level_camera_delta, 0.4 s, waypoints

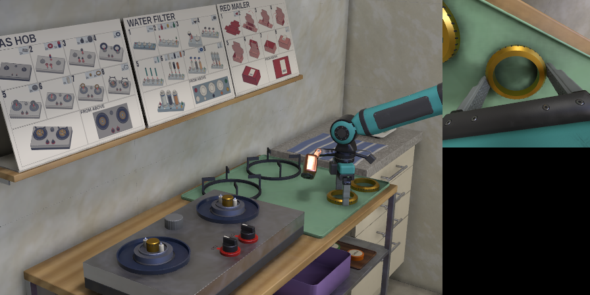R 391 812 1953, 0 100 0, 2 0 -100, 98. Camera 831, 0 31 95, 100 0 0

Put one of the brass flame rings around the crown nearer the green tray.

R368441418500491503490
